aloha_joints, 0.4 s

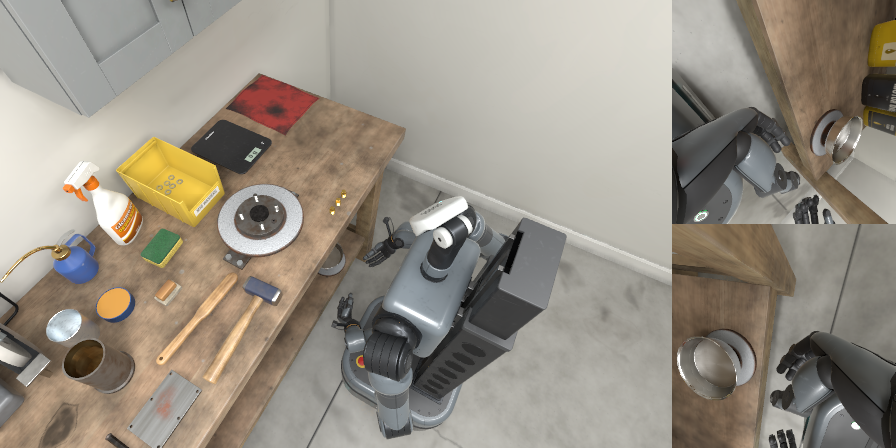R joints -40 29 -10 116 47 -45 113, 319 -253 343, 54 78 -33, -4 -37 -93, 26, tips 16 26 123, 25 68 124, 6 68 125, -14 68 121. L joints -21 20 -54 91 4 -6 144, 308 -57 321, 35 -94 0, -34 -13 93, 41, tips 17 -18 123, 26 -75 125, 6 -75 125, -15 -76 121. Torso joints 331. Camera 55 490 1827, 26 -47 -84, -87 -49 0
[-0.369, 0.354, -0.950, 1.584, 0.071, -0.112, 2.510, 0.43, 0.017, -0.018, 0.123, 0.026, -0.075, 0.125, 0.006, -0.075, 0.125, -0.015, -0.076, 0.121, -0.699, 0.499, -0.181, 2.020, 0.823, -0.785, 1.964, 0.27, 0.016, 0.026, 0.123, 0.025, 0.068, 0.124, 0.006, 0.068, 0.125, -0.014, 0.068, 0.121, 0.331]

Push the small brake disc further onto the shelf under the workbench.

done
